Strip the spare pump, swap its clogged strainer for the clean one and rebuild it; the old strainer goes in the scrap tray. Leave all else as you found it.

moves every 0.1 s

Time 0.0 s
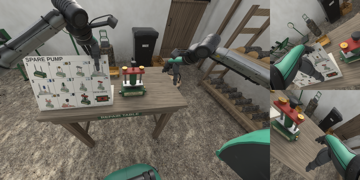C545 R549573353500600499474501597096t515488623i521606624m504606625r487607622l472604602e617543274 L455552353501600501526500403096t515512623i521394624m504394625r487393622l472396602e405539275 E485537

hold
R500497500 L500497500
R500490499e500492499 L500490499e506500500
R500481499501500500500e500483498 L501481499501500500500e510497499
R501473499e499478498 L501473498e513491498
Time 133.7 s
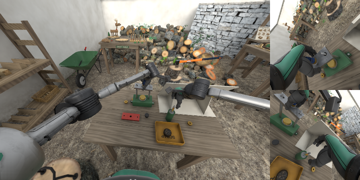C542 R559603339505600499510500599059t515510625i524584625m507584625r490540566l478539560e619542259 L514603379474596504488501401047t516484624i524421625m507422626r490457556l478458551e454561303 E505540

L499497498500490500500
L501498498500497500500
L502498499500505500500
L502499499500506500500
L500500499
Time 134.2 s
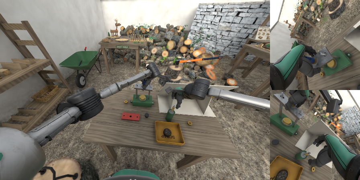C542 R559603339505600499510500599059t515510625i524584625m507584625r490540566l478539560e619541259 L514603379474596503491501400047t514484624i524421625m507421626r490457556l478458551e455561303 E505540

L499500499
L499500499
hold
hold
hold
hold
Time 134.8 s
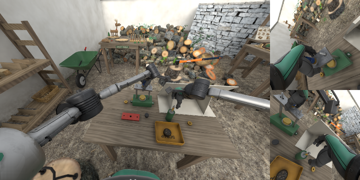C542 R559603339505600499510500599059t515510625i524584625m507584625r490540566l478539560e619541259 L514605379474596503490501401047t515484624i524421625m507421626r490457556l478458551e454562303 E505540

R500514499 L500505499500500495500t503454482
R500528499 L499515499500500492500t503455484i498524495m499524492e488510497
R500538499 L498529498500500493500e490513496
R500537500 L499535499t504457484i498523495m499523492e498512494
R501537499 L500540499e505513493
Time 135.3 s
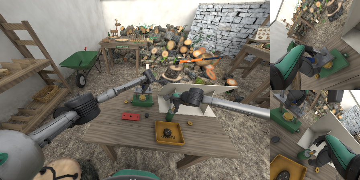C542 R559616339505600499510501599059t515510625i524584625m507584625r490540566l478539560e617546260 L514615379482598503490501400047t514484624i525421626m507421626r490457556l478458551e452566301 E505540

R500535499501501500500 L501537499e507511493
R501529499 L500527498t503457485i497522495e505508495
R500521499t500502500i500497500m500497500 L500514499t503458485
R500511499t500507500i500491500m500492500 L500504499
Rt500511500i500488500m500488500 L500500499
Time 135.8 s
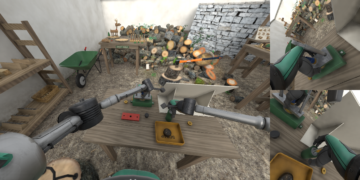C542 R559630339505600499511500599054t515512625i524581625m507581625r490540566l478539560e615551262 L514628379482598503490501400047t514484624i524421626m507421626r490457556l478458551e454570299 E505540

Rt500511500i500488500m500488500
Rt500510500i500495500m500495500
Rt500505499m500497499
Rt501521495i498490498m499490496r500500498l501501498
Rt503536487i498482495m499482493r500500497
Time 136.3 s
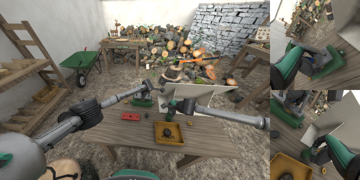C542 R559630339505600500511500599039t515519625i524573626m506574625r490540565l479539559e615551262 L514628379482598503490501400047t514484624i524421626m507421626r490457556l478458551e454570299 E505540

Rt503531490i498484496m499484494l501501497
Rt502529491i498483496m500483495r500500497
Rr500500497l500500498
Rl500500498
Rt502530491r500500497l500500498
hold
Rr500501497l500501498
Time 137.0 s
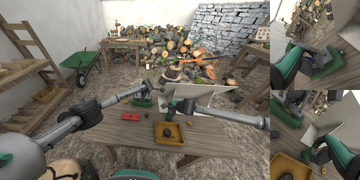C542 R559630339505600500511500599037t516520624i524572625m506573625r490540559l479540554e615551262 L514628379482598503490501400047t514484624i524421626m507421626r490457556l478458551e454570299 E505540

hold
L500499499t502478495i499511498m499512497
Rr500501498l500501498 Lt501500500i500501500m500501500
Lt500501500i500499500m500499500
Lt500501500i500498500m500498500
Rt501530491r499501499 Lt500501500i500498500m500498500
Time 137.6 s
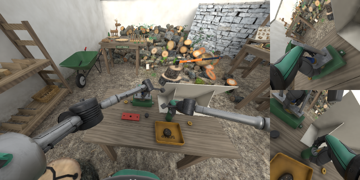C542 R559630339505600500511500599037t516520624i524572625m506573625r490542556l478542551e615551262 L514628379482598503490502401052t514487624i525419626m507419626r490457556l478458551e454570299 E505540

Lt500502500i500498500m500498500
Lt500509500i500493500m500493500r500502503l501502502
Li499490500m500491499r500501503l500501503
Lt501506500i499493500m500494499r500502506l501502505
Li499499500m500499499l500501503
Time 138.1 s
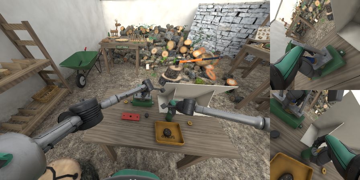C542 R559630339505600500511500599037t515520624i524572625m506573625r490542556l478542551e615551262 L514628379482598503490502401069t514495624i524410626m507410626r490458560l478459554e454570299 E505540

Lt501500500i500503500m500502500r500500504
Lt500499500r500500502l500500502
Lr500500502
hold
Lr500500502l500500502
Lr500501501
L500490499r500501501l501500501
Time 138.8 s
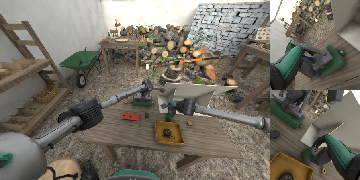C542 R559630339505600500511500599037t515520624i524572625m506573625r490542556l478542551e615551262 L514628379481598503490502401066t515494624i524412626m507412626r490459565l478460559e454570299 E505540

L500472499r500501501
L500457500l501501501
L500452500
L500453500
L500452500e496481509
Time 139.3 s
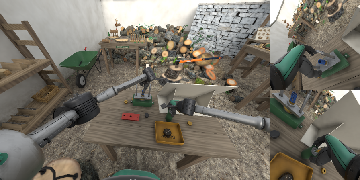C542 R559630339505600500511500599037t515520624i524572625m506573625r490542556l478542551e615551262 L514607379482598504490502401066t515494624i524413626m507412626r490460566l479461560e451565302 E505540

L500453499
L500453499
L494459491499500499500
L484468477499501497500
L474484465499501495500
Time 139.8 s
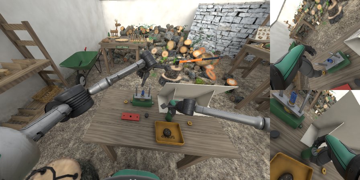C542 R559630339505600500511500599037t515520624i524572625m507573625r490542556l478542551e615551262 L510587373484599504489502401066t515494624i524413626m507412626r490460566l479461560e445559305 E505540

L470500460498501494500
L472517462498501494500e455521485
L477531468498501495500
L482542474498501496500
L485547478498500497500
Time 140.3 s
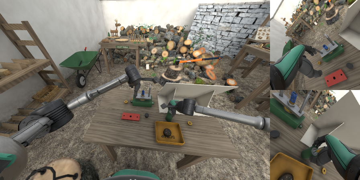C542 R559630339505600500511500599037t515520624i524572625m507573625r490542556l478542551e615551262 L500597359493600502488501401066t515494624i524413626m507412626r490460566l479461560e425570298 E505540

L486548481499500497500
L487548481
L487548482499501498500
L488548482499501497500e481513480
R500492500 L489544484e483510482
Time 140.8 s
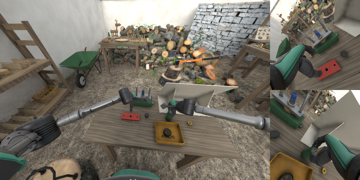C542 R559629339505600500511500599037t515520624i524572625m507573626r490542556l478542551e615551262 L493624349498600500487500401066t515494624i524413626m507412626r490460566l479461560e415579287 E505540

R500481500 L490536486500500498500
R497464501t503532490i498483495m499482493r500501500 L493526490500500498500
R492452501t504536488i498481495m499480493 L495519492
R484443502t504539485i498479493m499478491 L496513494
R477444503t504541484i497478493 L497508496
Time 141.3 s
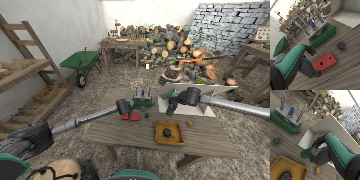C542 R556610340505600500511500599037t515520624i525571625m506573625r490543556l478542551e616546262 L490635344500600500487500401066t515494624i524413626m507412626r490460566l479461560e410582281 E505540

R472446505 L498505498
R470449505 L499502499
R471448505
R472448504
R472448504
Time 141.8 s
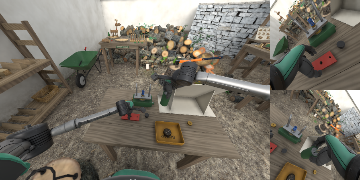C542 R542586342506600500511500599037t515520624i524571625m506573625r490543556l478542551e611539271 L490636344499600500487500401066t515494624i524413626m507412626r490460566l479461560e410582280 E505540

R472449505
R471450507
R470452511
R468459519t504540485i498479494
R467469529
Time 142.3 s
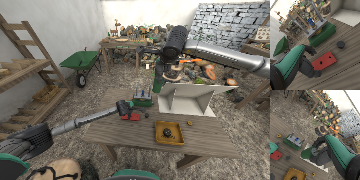C542 R527564349506600499511500599037t514520625i524571625m506573625r490543556l478542551e599530284 L490636344499600500487500401066t515494624i524413626m507412626r490460566l479461560e410582280 E505540

R470484538
R475499545t504539486i497480494m499479492
R479513548t504538486i497481494m499480492
R482519549t504537487i497481495
R486526542
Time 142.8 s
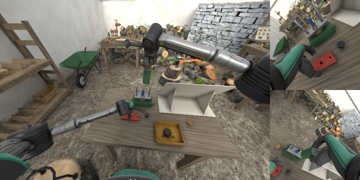C542 R516566369506600499511501599037t515520625i524571625m505572625r490543556l478542551e579529294 L490636344499600500487500401066t515494624i524413626m507412626r490460566l479461560e410582280 E505540

R490535532
R494540519
R498538508
R501532502t503536488m500481493
R502528499
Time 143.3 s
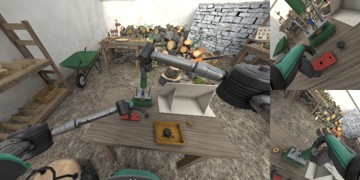C542 R513584379506600499511500599037t515520625i524572626m505572626r490543556l478542551e572537297 L490636344500600500487500401066t515494624i524413626m507412626r490460566l479461560e410582280 E505540

R501521499t503535488i498482495
R500512499
R500504500
R500500499
hold
